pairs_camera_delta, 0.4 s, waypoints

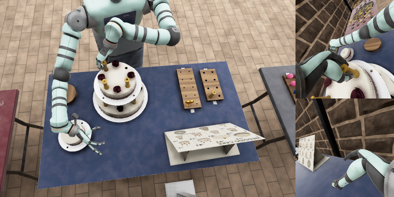R -238 189 945, 79 -5 61, 33 87 -36, 81, tips 13 -1 104, 18 79 105, 3 128 86. L -220 -175 950, -5 39 92, 62 -71 34, 22, tips 13 -22 105, 18 -57 105, 3 -57 105. Base. Camera 1117, 5 -39 -92

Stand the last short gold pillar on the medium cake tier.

R: position x=+0 y=+0 z=+0 thumb thumb_x=+0 thumb_y=+0 thumb_z=+0 index index_x=+0 index_y=-1 index_z=+0 middle middle_x=+0 middle_y=+0 middle_z=+0 | L: position x=+1 y=-6 z=-13 rotation rx=+0.0 ry=-0.1 rz=+0.0 grip=+17 thumb thumb_x=+0 thumb_y=+9 thumb_z=+0 index index_x=-1 index_y=-9 index_z=+0 middle middle_x=+0 middle_y=-9 middle_z=+0 | base forward=+0 left=+0 turn_left=+0.0
